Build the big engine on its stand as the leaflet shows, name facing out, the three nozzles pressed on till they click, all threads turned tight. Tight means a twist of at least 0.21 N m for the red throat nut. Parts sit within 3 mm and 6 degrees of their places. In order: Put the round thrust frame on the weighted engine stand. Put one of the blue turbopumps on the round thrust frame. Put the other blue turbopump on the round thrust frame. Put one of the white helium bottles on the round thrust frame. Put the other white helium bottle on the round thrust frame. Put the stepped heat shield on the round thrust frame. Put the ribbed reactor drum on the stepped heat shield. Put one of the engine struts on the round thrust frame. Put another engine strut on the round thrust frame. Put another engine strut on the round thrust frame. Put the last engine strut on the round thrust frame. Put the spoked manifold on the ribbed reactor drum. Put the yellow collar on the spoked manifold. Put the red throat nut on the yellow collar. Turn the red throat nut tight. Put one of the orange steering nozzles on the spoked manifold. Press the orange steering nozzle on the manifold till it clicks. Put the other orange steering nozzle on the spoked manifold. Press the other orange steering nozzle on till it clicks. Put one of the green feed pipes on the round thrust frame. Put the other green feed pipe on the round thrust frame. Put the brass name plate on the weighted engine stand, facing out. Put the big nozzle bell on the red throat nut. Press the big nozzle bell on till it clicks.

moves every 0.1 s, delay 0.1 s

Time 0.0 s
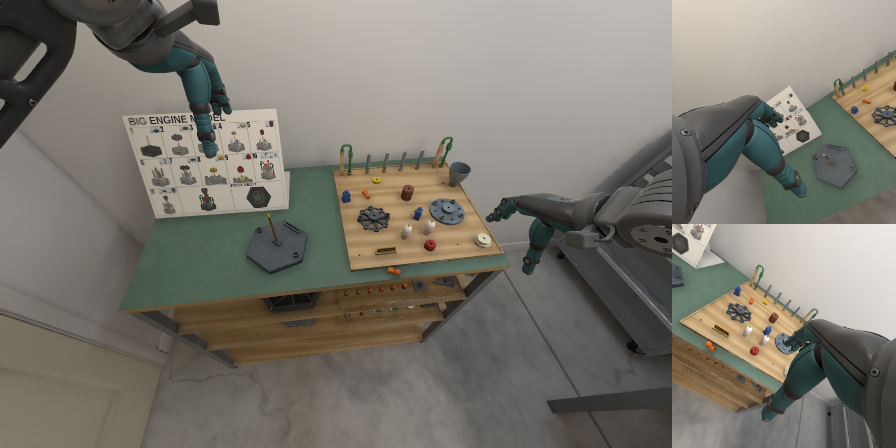C552 R583594321500600501486499599096t515488623i521606624m504606625r487607622e647554228 L456548339500600500513500401096t515512623i521394624m504394625r487393622e402545259

hold
R500498500 L500498500
R500492500e500492500 L500492500e500492500
R500483500e500483500 L500483500e500483500
R500475501e500476500 L500475500e500476500
R500472500e499473500 L500472500e502474500
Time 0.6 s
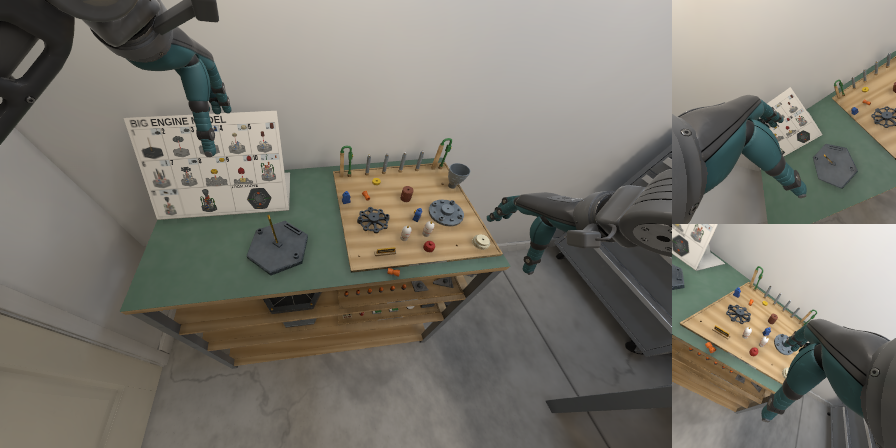C551 R583595318500600501488499599096t515488623i521606624m504606625r487607622e645555224 L456548338500600500512500401096t515512623i521394624m504394625r487393622e401546259

R500474500e499475500 L500474500e502476500
R500479500e500479500 L500479500e501480500
R500482500e500482500 L500482500e500481500
R500482500e500482500 L500481500e500481500
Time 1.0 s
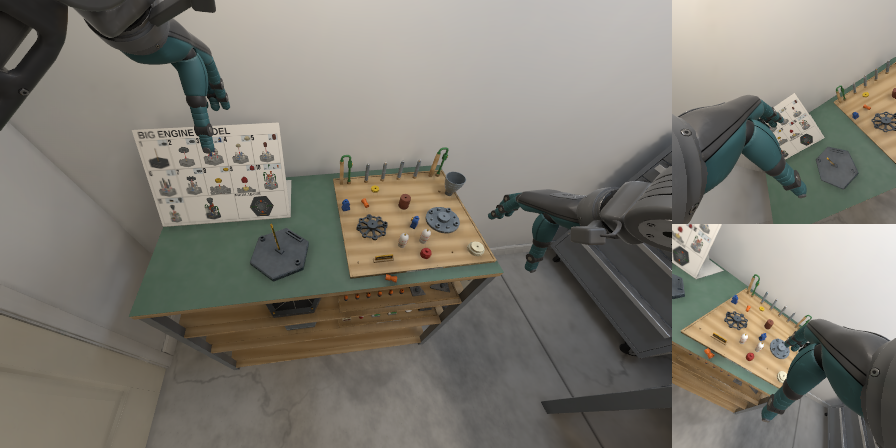C551 R582593318500600501489499599096t515488623i521606624m504606625r487607622e643554223 L455547338500600500511500401096t515512623i521394624m504394625r487393622e400545259

R500481500e500482500 L500481500e500481500
R500482500e500482500 L500482500e500482501
R500482500e500481500 L500482500e499482500
R500485500e501482500 L500485500e498482500
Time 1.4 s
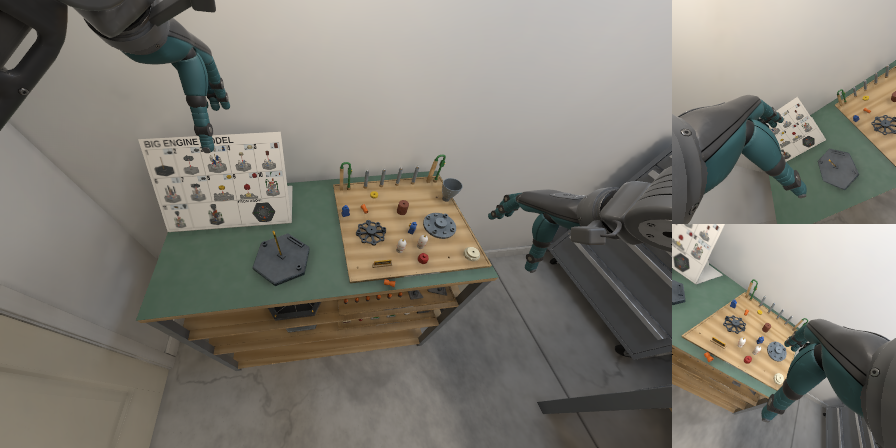C551 R586595319500600501488499599096t515488623i521606624m504606625r487607622e647555224 L459548339500600500511500401096t515512623i521394624m504394625r487393622e404546260

R500491500 L500491500e497487499
Le498495500
hold
hold
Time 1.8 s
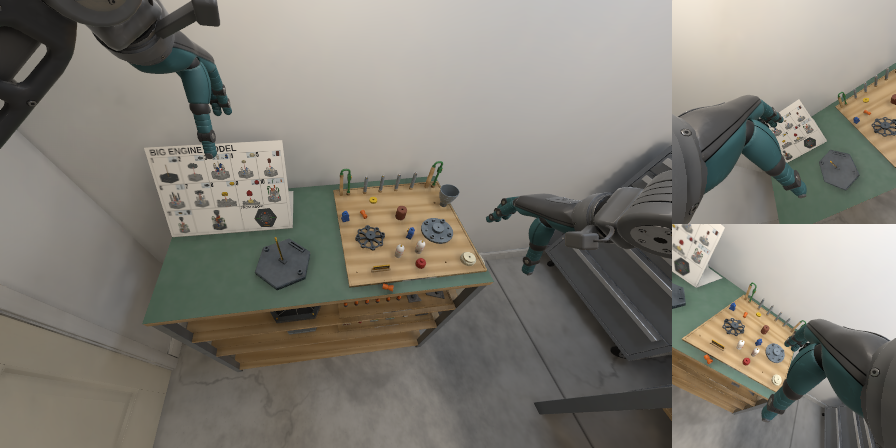C552 R583599317500600501488499599096t515488623i521606624m504606625r487607622e644558223 L456552338500600500511500401096t515512623i521394624m504394625r487393622e400549259

hold
B502500500
B510500500
B522500500
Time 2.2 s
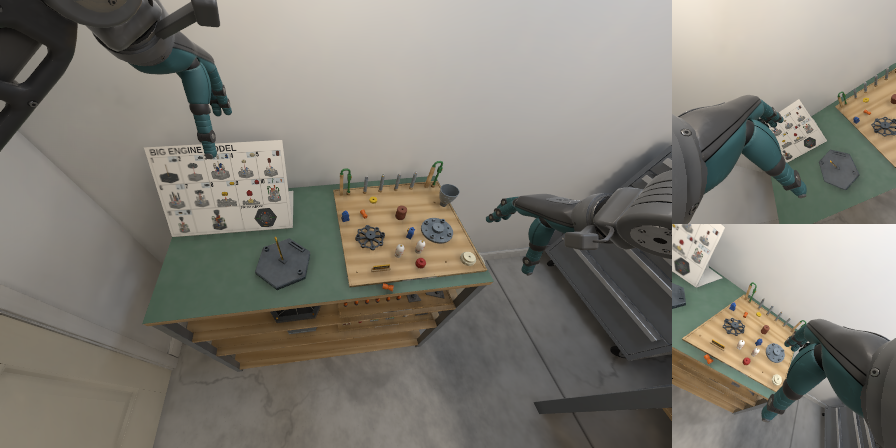C552 R583599318500600501488499599096t515488623i521606624m504606625r487607622e644558223 L456552338500600500511500401096t515512623i521394624m504394625r487393622e400549259

B536500500
B549500500
B559500500
B565500500
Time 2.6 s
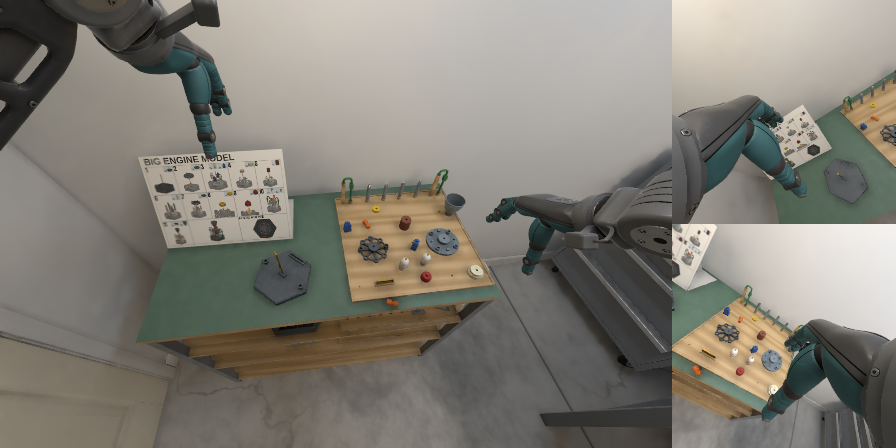C552 R587598318500600501488499599096t515488623i521606624m504606625r487607622e649558220 L460551338500600500511500401096t515512623i521394624m504394625r487393622e405549256

B568500501
B569500501
B566500500
B560500500
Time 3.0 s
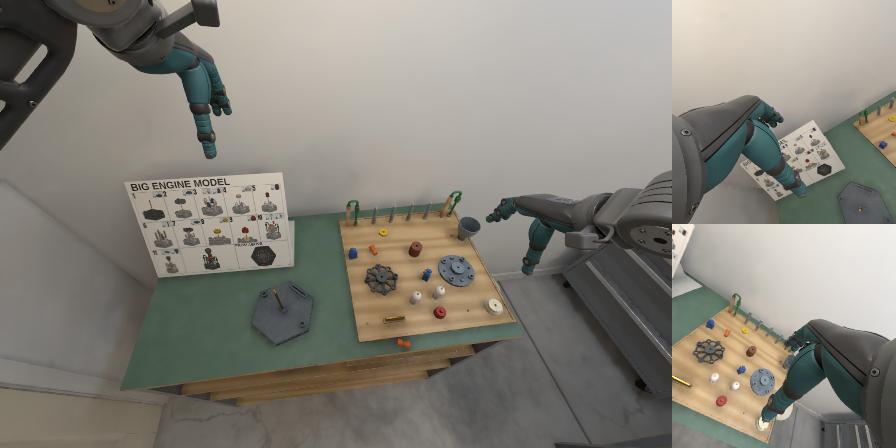C552 R580597320500600501488499599096t515488623i521606624m504606625r487607622e642557222 L452550340500600500511500401096t515512623i521394624m504394625r487393622e397547258

B551500500
B540500500
B527500500
B513500500
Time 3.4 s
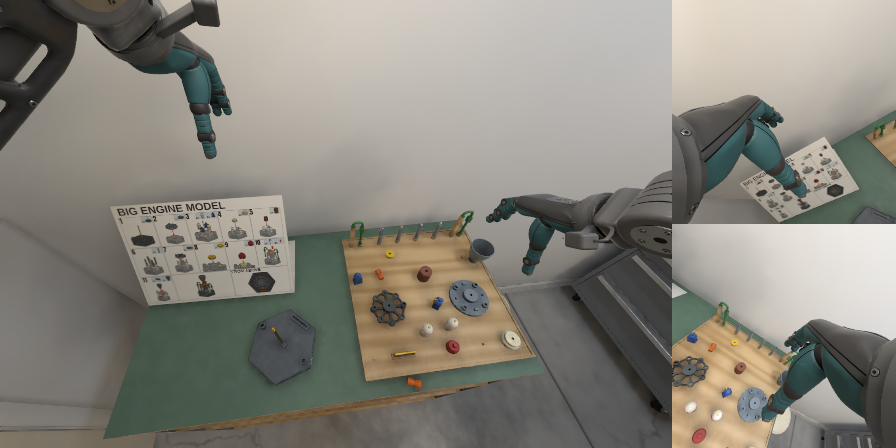C552 R577600317500600501488499599096t515488623i521606624m504606625r487607622e639559221 L450553337500600500511500401096t515512623i521394624m504394625r487393622e395550257

hold
hold
hold
hold
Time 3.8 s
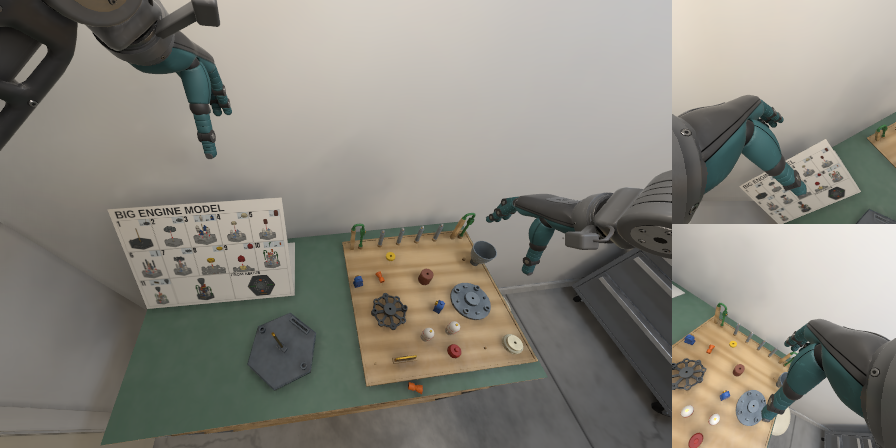C552 R583598317500600500487499599096t515488623i521606624m504606625r487607622e646557224 L456551336500600500512500401096t515512623i521394624m504394625r487393622e401548257

hold
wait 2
Ri498500500m500487500r500495501
Ri496500500m500461491r500472499
Ri495500500m501444468r501440477
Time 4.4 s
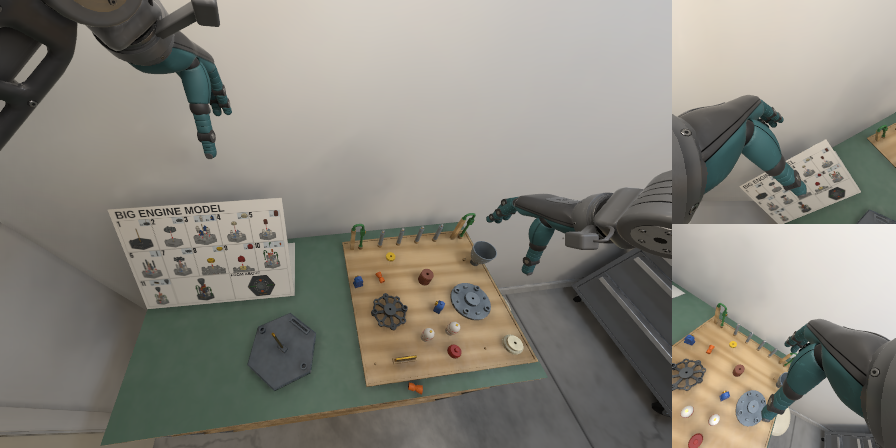C552 R583598317500600501487499599096t515488623i520606624m504597625r487603622e646557223 L456551336500600500512500401096t515512623i521394624m504394625r487393622e401548257

Rm502456454r502443452
Ri498500500m502479461r506470453
Rm501495481r502494470
hold
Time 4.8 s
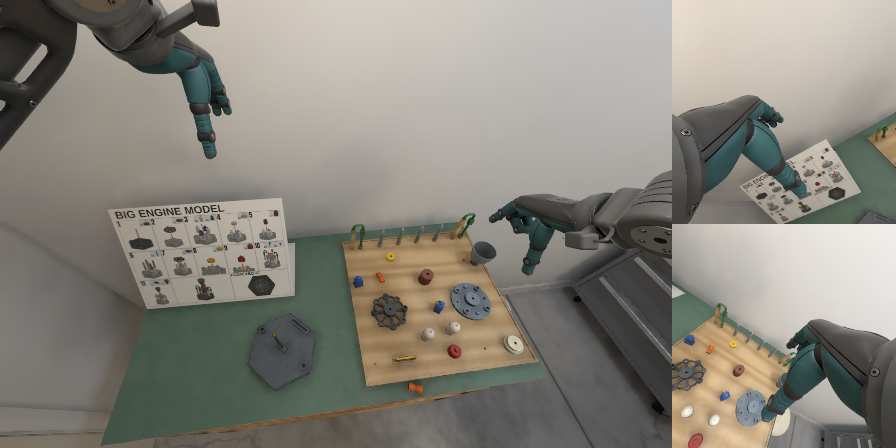C552 R583598317500600501487499599071t515488623i516605624m506544577r490540574e646557223 L456551336500600500512500401096t515512623i521394624m504394625r487393622e401548257

Rm500500498r500500495
R501502500500499500500t500509501i500491501m500500499 L498502500
R502506501500497501500t500512501i500489501 L494506499502501500500
R503514501499494502500t500514501i500486501 L486513496504502500500
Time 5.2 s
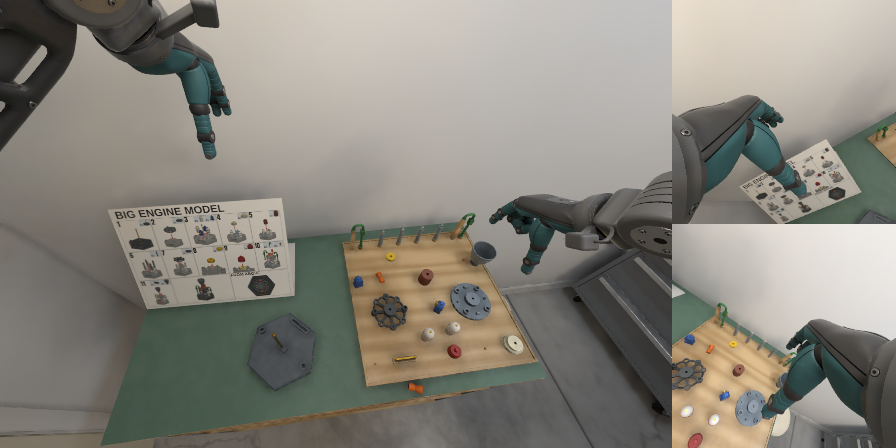C552 R584598317500600501486499599063t515493624i515599625m506544574r490541567e646558223 L456551336500600500512500401096t515512623i521394624m504394625r487393622e401548257

R505524501499489504500t500512500i500487500 L476522491506504501500
R507533501499485505500t500505501i500494501r500500499 L469531486508506501500
R510538501499484506500t501525498i501476498m500500498r500500498 L466537481509507500500
R510540502498483506500t500504500i500496500m501500500r500499500 L467540477510507500500
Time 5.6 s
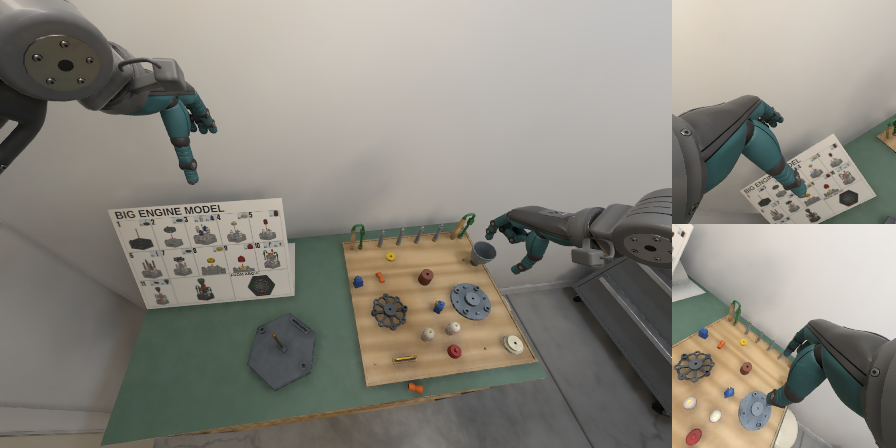C552 R586608318494600499471500596043t515506625i515585626m506544574r490541566e647557220 L446561333499599510506510401096t515512623i521394624m504394625r487393622e390556250

R511540502498482506500t501526495i502475495m500500498r500500499 L467540474510507500500
R510541502497481505500t499491500i499510500m500500501r500500501 L469540472510507500500e460524440
R510541502497482505500 L470540471510507499500e465518434
R509541502497482505500 L472540469510507499500
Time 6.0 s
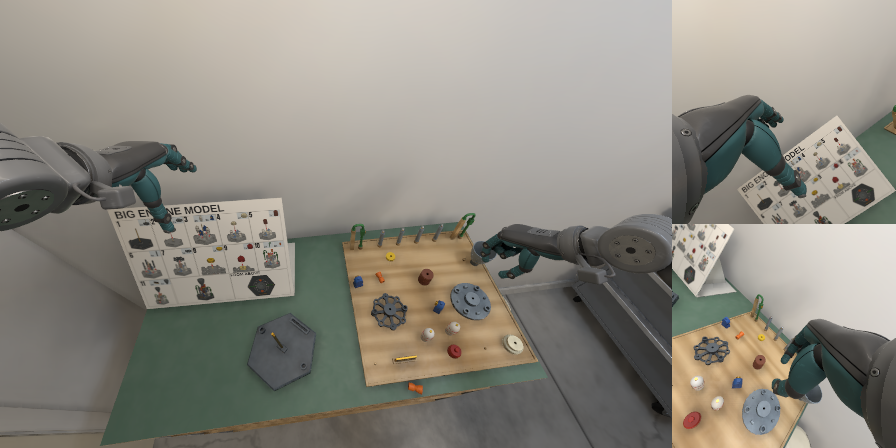C552 R590625319487599493448500586024t515519624i516574625m506543573r490540566e647561221 L433576323500597525496525403096t515512623i521394624m504394625r487393622e372568230

R510540502497482504500 L473539468510507499500
R510541503496481504500 L475539466510507498500
R509541503496481504500 L475539465510507498500
R509541503496482504500 L476539464510507498500
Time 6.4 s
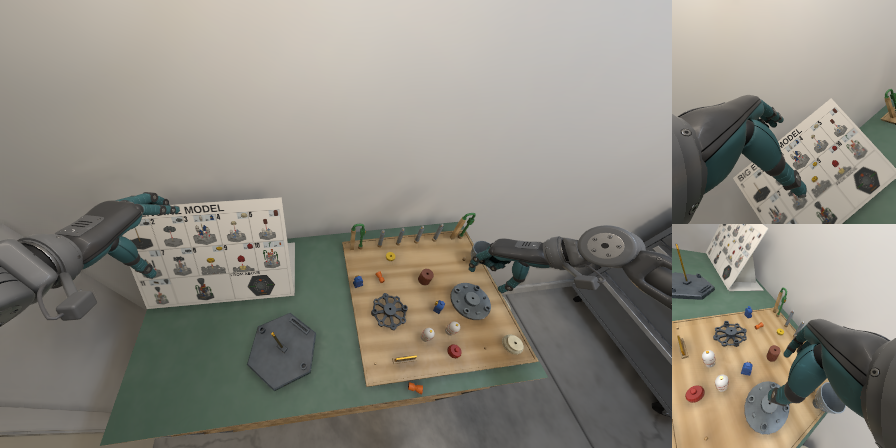C552 R594641319484597484429500570039t515509624i515583625m506544574r490540566e646575227 L423592310505592539488539409096t515512623i521394624m504394625r487393622e363572201

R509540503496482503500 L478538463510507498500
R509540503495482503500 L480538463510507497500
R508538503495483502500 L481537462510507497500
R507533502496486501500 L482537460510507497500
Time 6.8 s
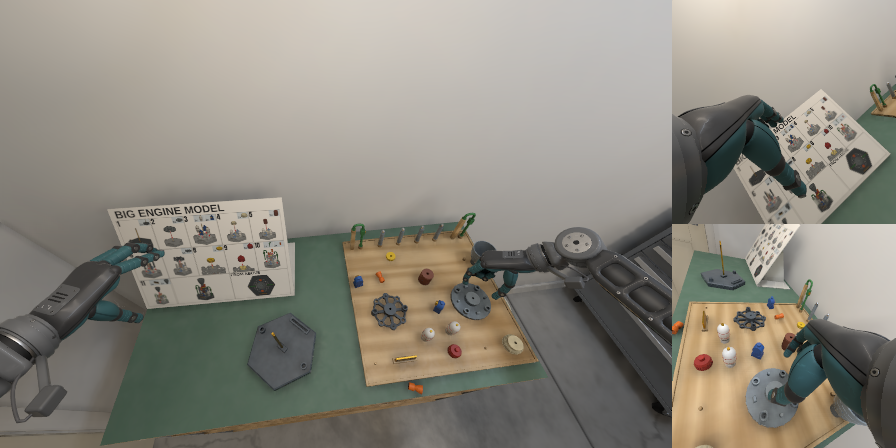C552 R597657320484595474414499550039t515509624i515584625m506544574r490540566e641594235 L414607296511586551480552417096t515512623i521394624m504394625r487393622e365567173

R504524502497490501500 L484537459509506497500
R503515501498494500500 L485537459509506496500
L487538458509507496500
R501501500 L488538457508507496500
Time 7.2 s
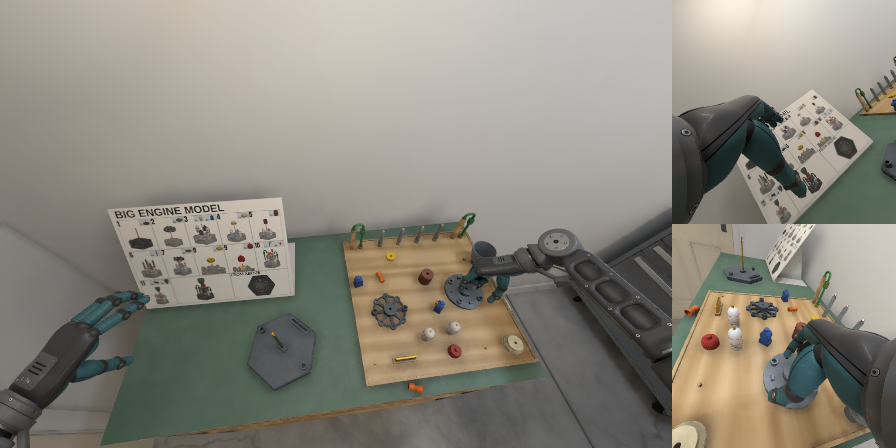C552 R599666320486594468408499539039t515509624i515584625m506544574r490540566e634603242 L408620282518578559476562425096t515512623i521394624m504394625r487393622e373572152

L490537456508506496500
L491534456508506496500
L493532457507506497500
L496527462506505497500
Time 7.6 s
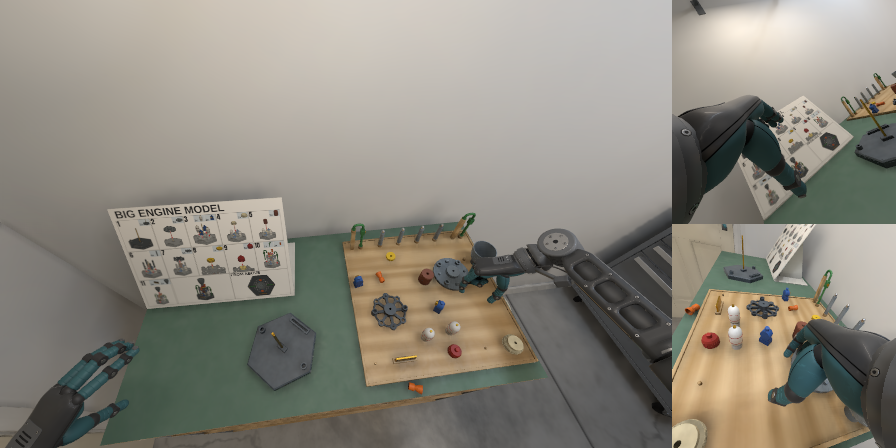C552 R599666320487594468408500539039t515509624i515584625m506544574r490540566e634603243 L404634265527570567473572436096t515512623i521394624m504394625r487393622e383579138

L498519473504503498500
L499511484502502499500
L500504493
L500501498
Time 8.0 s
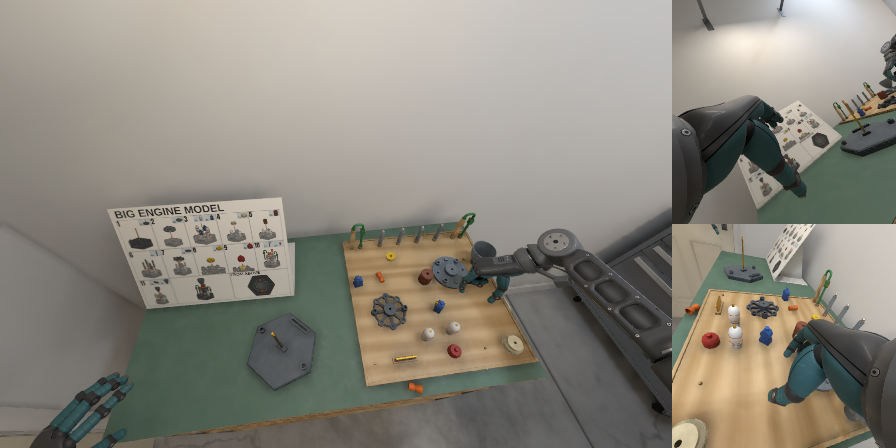C552 R599666320487594468408500539039t515509624i515584625m506544574r490540566e634603243 L403643252533564569472577442096t515512623i521394624m504394625r487393622e387580134

hold
hold
R498499506500501500500
R496499514500503500500
R491498527501506500500
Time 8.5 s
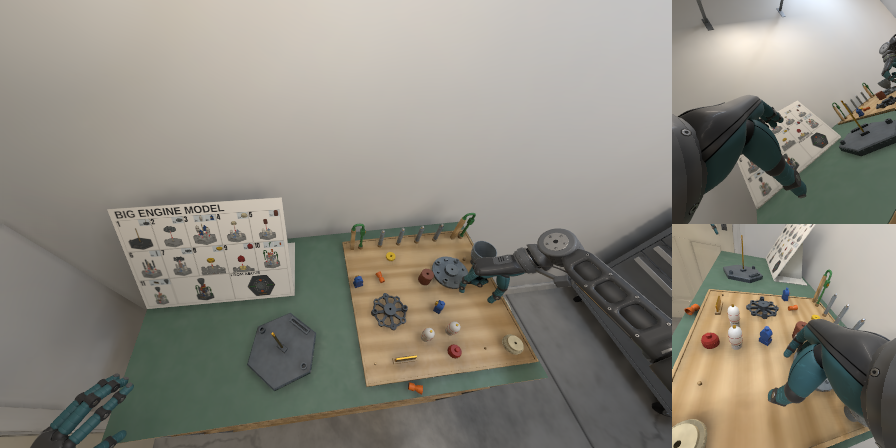C552 R599666321487594468408500539039t515509624i515584625m506544574r490540566e634603243 L403643252533564569472576442096t515512623i521394624m504394625r487393622e387579134

R487498537501508500500
R485499543501509500500
R485501541500509500500e475503530
R489502531500507500500
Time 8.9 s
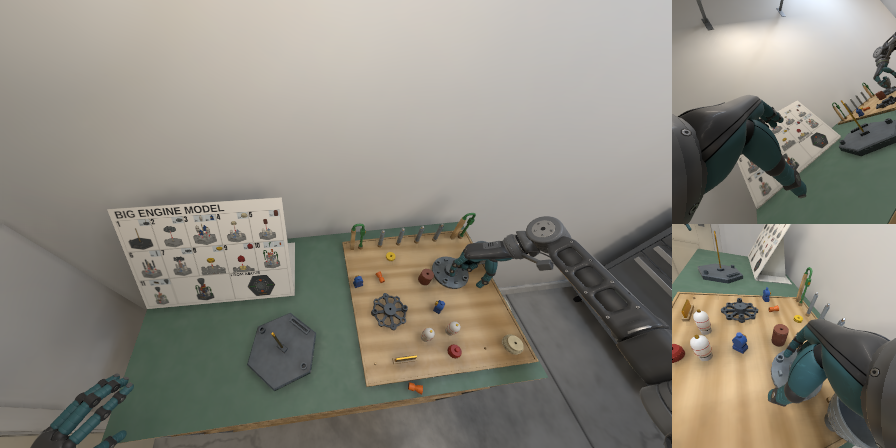C552 R595665332484594470412500547039t515509624i515584625m506544574r490540566e626607252 L403643252533564569472576442096t515512623i521394624m504394625r487393622e387579134

R494502519500505499500
R498502508
hold
R500500500501500500500
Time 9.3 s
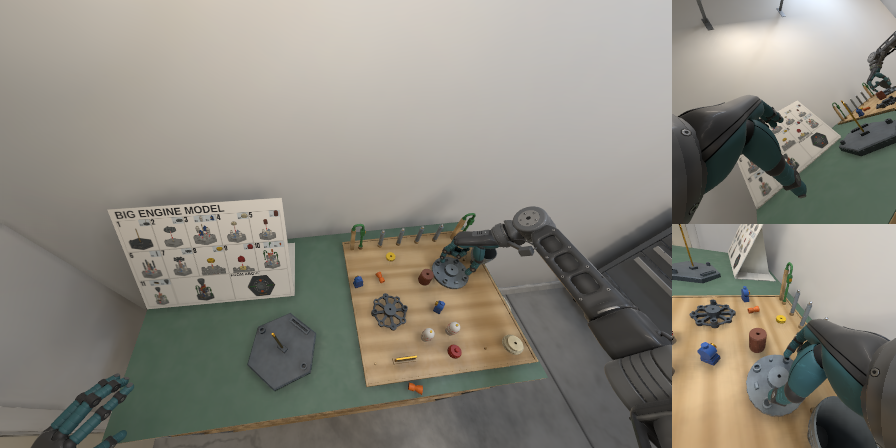C552 R591666343481594471416500555039t515509624i515584625m506544574r490540566e620607259 L403643252533564569472576442096t515512623i521394624m504394625r487393622e387579134

hold
hold
R501508500t500507500i500494500
R501514499
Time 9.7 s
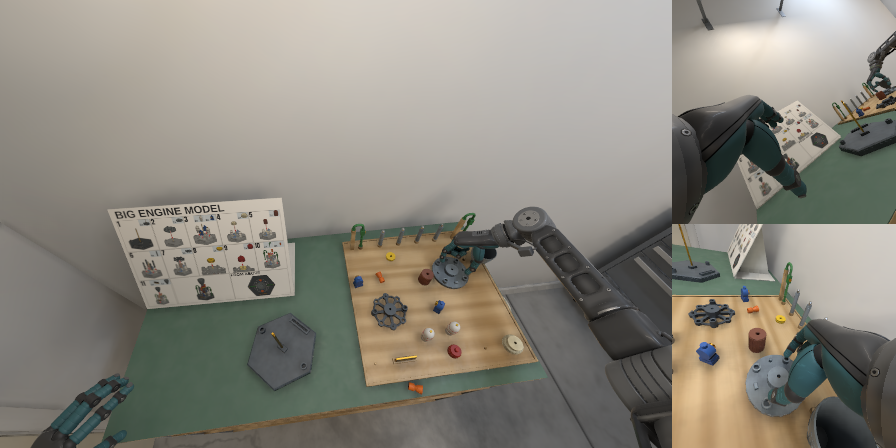C552 R591666343481594472416500555039t515509624i515584625m506544574r490540566e620607259 L403643252533564569472576442096t515512623i521394624m504394625r487393622e387579134

R500516499i500495500
R500511499500499500500t500504500i500495500
Rt500503500i500495500
Rt500503500i500496500
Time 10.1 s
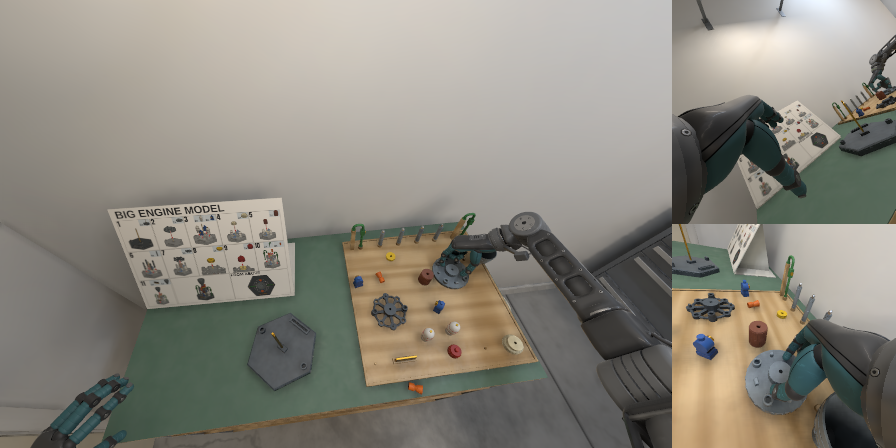C552 R591671343481594472416500554027t515518624i515576625m506544574r490540566e618609259 L403643252533565569472576442096t515512623i521394624m504394625r487393622e387579134

R500501500t500503500i500496500
Rt500504500i500496500
Rt500504500i500496500
R500499500t500501500i500499500
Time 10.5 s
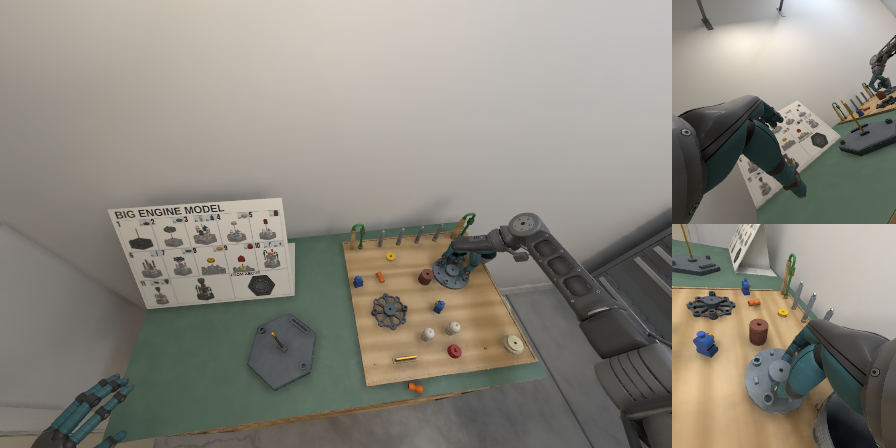C552 R591672343482594472416500554021t515521624i515571625m506544574r490540566e618609259 L403643252533564569472576442096t515512623i521394624m504394625r487393622e387579134

Rt501507499i501493499m500500499r500500499
R500498500t501515497i502485497m500500497r500500497
R500496500t502520495i503480495
R500488500m500500497r500500497
R500476500t501521494i502480494m500500497r500500497
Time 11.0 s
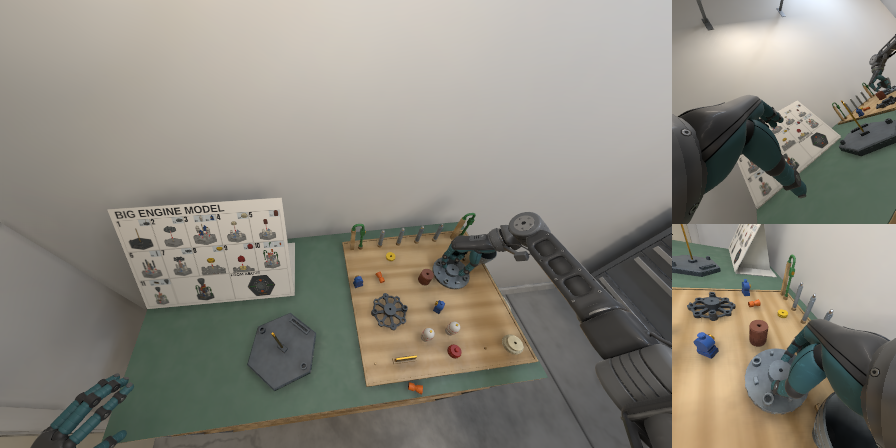C552 R591671343482594472416500554019t515523624i516570625m506544571r490540563e618609259 L403643252533564569472576442096t515512623i521394624m504394625r487393622e387579134

R499463500t502521495m500500497r500500497
R498454500500501500500m500500497r500500497
R491454497500502501500
R479463491500504501500m500500497r500501497
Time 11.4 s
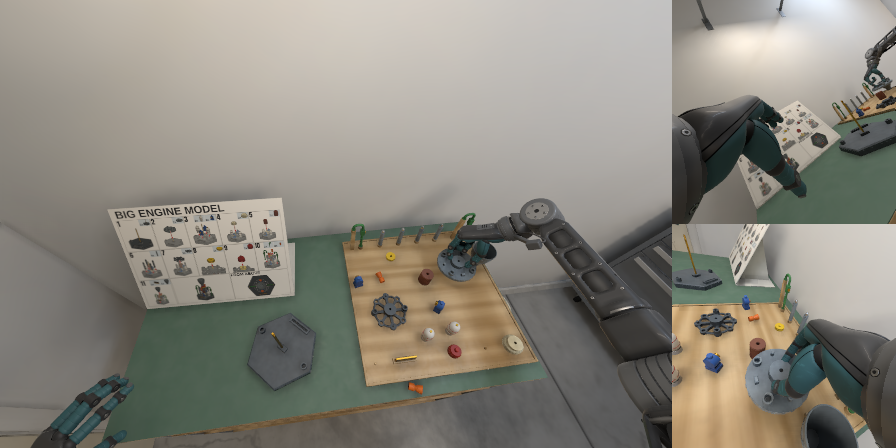C552 R590656343482594472416500555019t515523624i515570625m507544567r490540560e623605257 L403643252533564569472576442096t515512623i521394624m504394625r487393622e387579134

R466476484500506500500e518492482
R455485479499508500500m500500497r500501498e517493481
R450490477499509501500
R448492476500509501500m500501498r500501499
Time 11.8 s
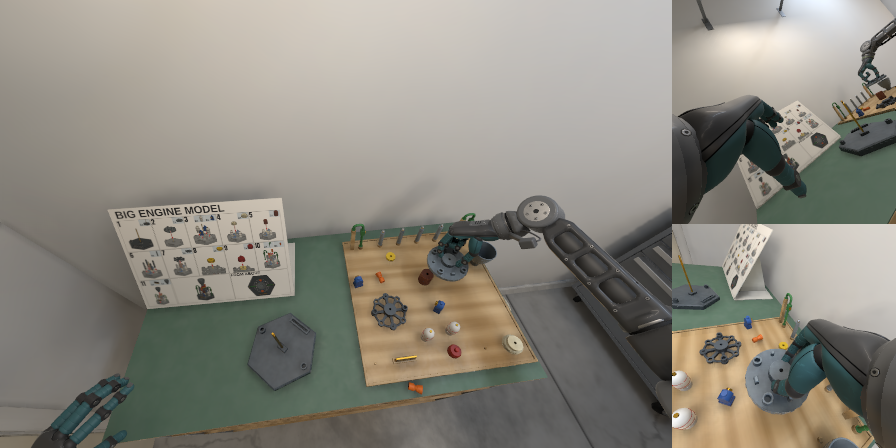C552 R576647336479594474422500562019t515523624i515570625m507544564r490542557e629602251 L403643252533564569472576442096t515512623i521394624m504394625r487393622e387579134

R448492476500509501500
R448492477500509500500
R448492477500509501500
R448491477500509501500
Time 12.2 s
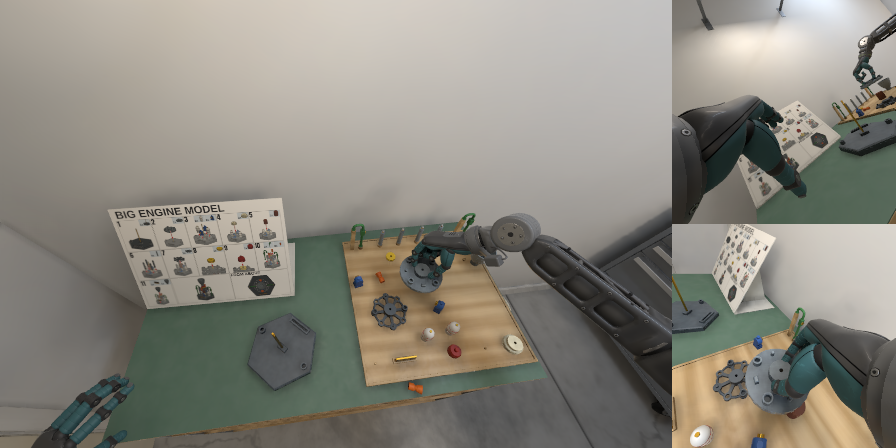C552 R555644327476594477430500571019t515523624i515570625m507545563r490542556e633601246 L403643252533565569472576442096t515512623i521394624m504394625r487393622e387580134

R448492476500509501500
R448491477500509500500
R448492477500509500500
R448491477500509501500
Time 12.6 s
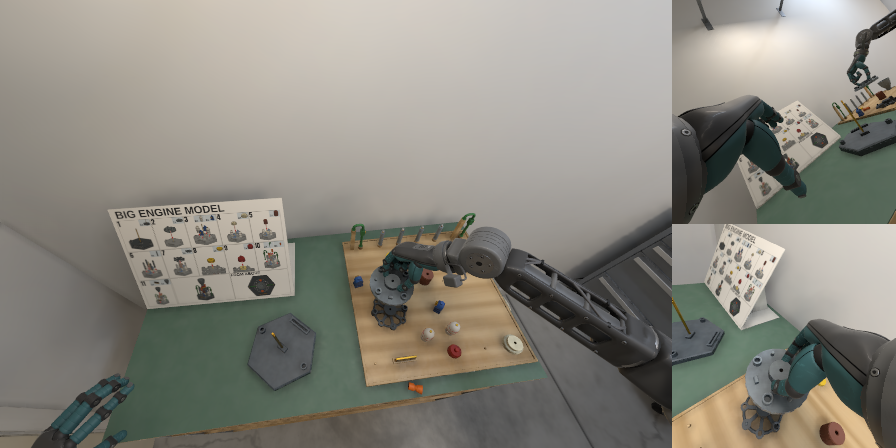C552 R537641318473594480438499578019t515523624i515570625m507545563r490542556e631603248 L403643252533565569472576442096t515512623i521394624m504394625r487393622e387580134

R448492476499509501500e478515518
R448492477499510501500
R448492477500510500500
R448492477500509500500
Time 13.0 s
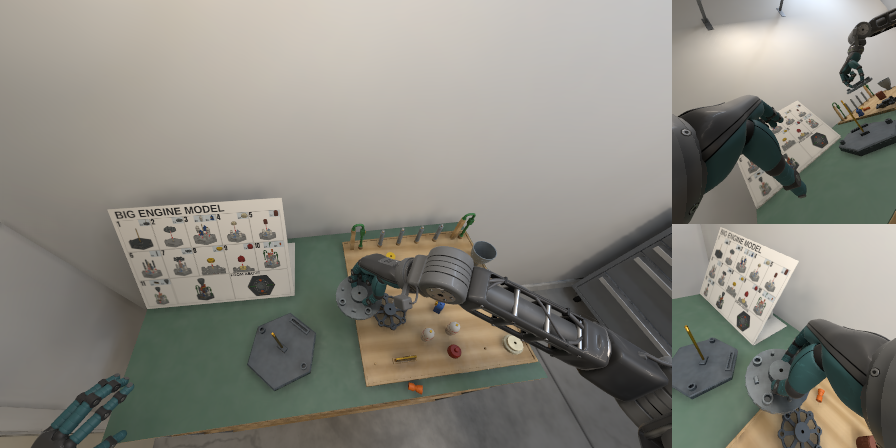C552 R513637308469594483450499586019t515523624i515570625m507545563r490542556e622609255 L403643252533564569472576442096t515512623i521394624m504394625r487393622e387579134

R448491476500509500500
R448492477500509500500
R448492477500509500500t501521494r499501499
R448492477500509500500
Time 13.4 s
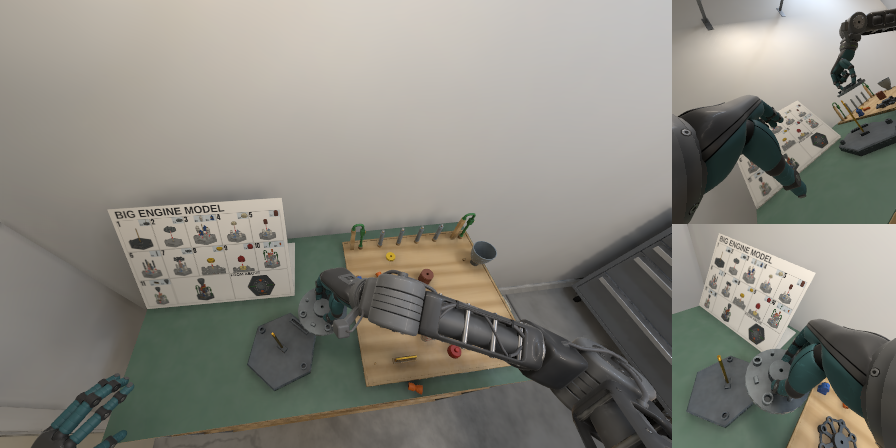C552 R492634298468594487461499592019t515523624i515570625m507545563r490542556e605618263 L403643252533565569472576442096t515512623i521394624m504394625r487393622e387579134

R450493477500509500500
R454495479500508500500e447506512
R464498483500506500500
R477501489500504500500
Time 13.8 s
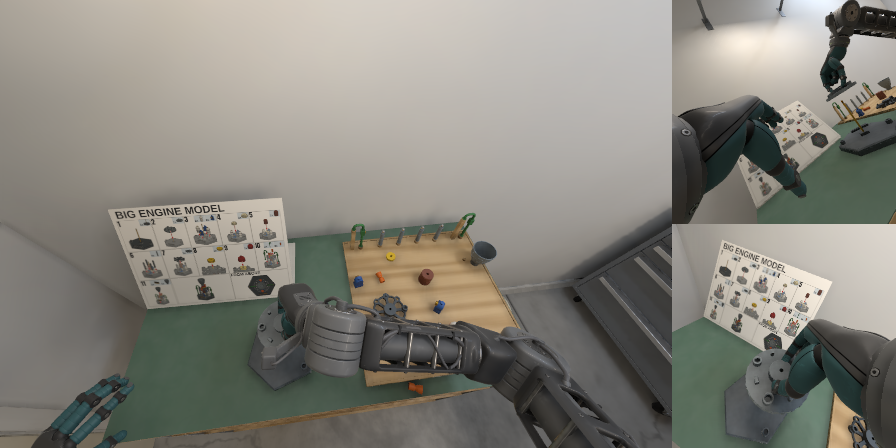C552 R472632290467594491472500596019t515523624i515570625m507545563r489543555e582624269 L403643252533565569472576442096t515512623i521394624m504394625r487393622e387580134

R489503495
hold
hold
hold
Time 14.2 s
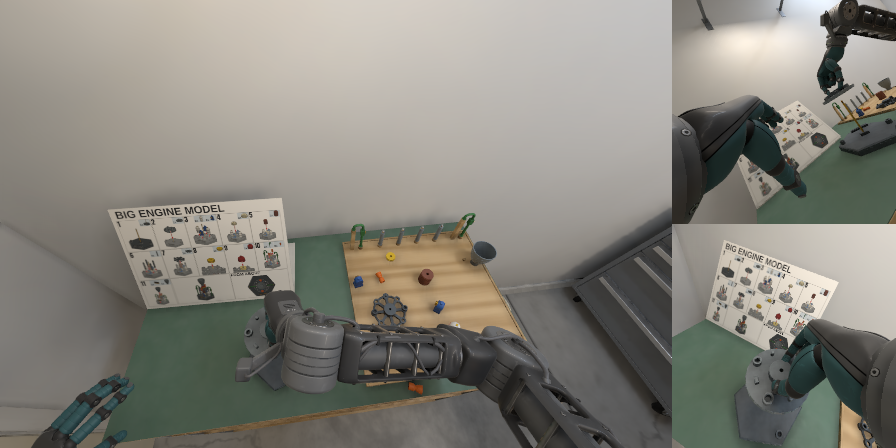C552 R468633288466594491474500597019t515523624i515570625m507545563r489543555e575624269 L403643252533564569472576442096t515512623i521394624m504394625r487393622e387580134

R500502500
R500504500500499501500
R500508500
R500510500
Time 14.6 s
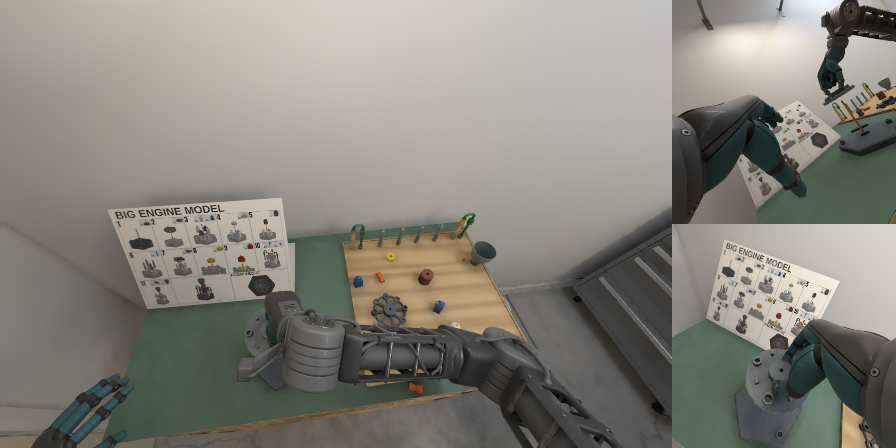C552 R468634288466594491474499596019t515523624i515570625m507545563r489543555e575625269 L403643252533564569472576442096t515512623i521394624m504394625r487393622e387580134

R500512500
R500513501
R501517501
R500522501
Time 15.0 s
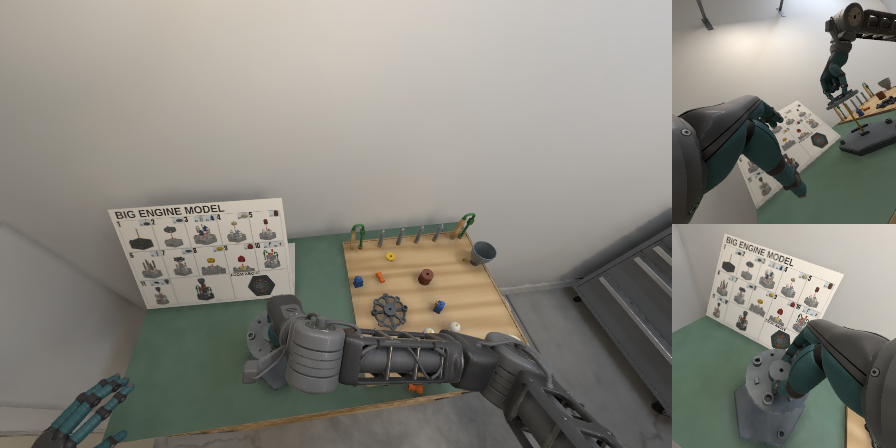C552 R468639288466594491474499596019t515523624i515570625m507545563r489543555e577626267 L403643252533565569472576442096t515512623i521394624m504394625r487393622e387580134

R500527500e507506493
R500530500e508506493
R500530500
R500530500
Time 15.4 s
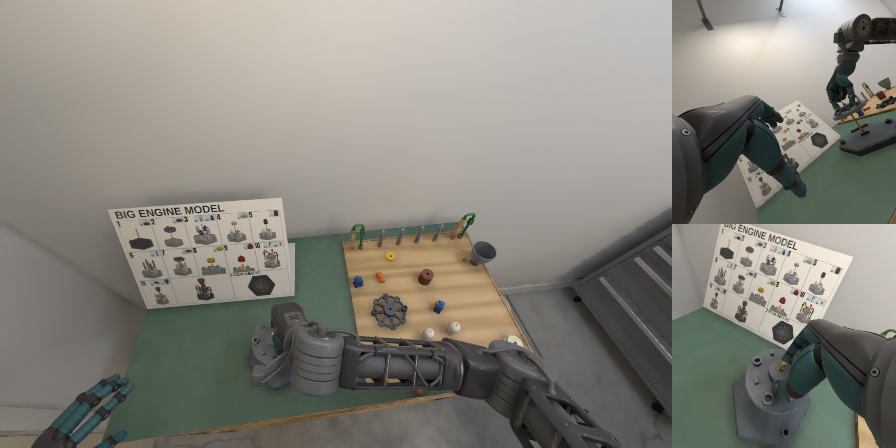C552 R468650288466594491473499596019t515523624i515570625m507545563r489543555e579629265 L403643252533564569472576442096t515512623i521394624m504394625r487393622e387579134

R500530500
R500529500
R500527501
R500523501
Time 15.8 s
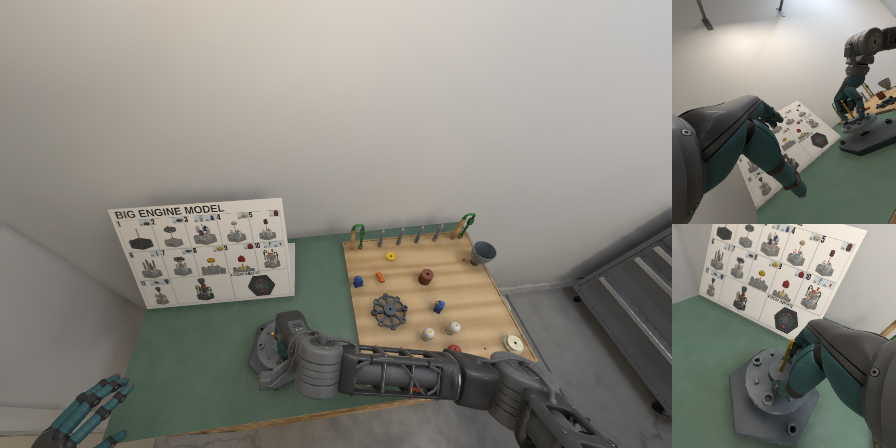C552 R468662288466594491473499596019t515523624i515570625m507545563r489543555e581632261 L403643252533565569472576442096t515512623i521394624m504394625r487393622e387579134

R500517500e502502497
R500512500
R500507501501500500500
R500505501
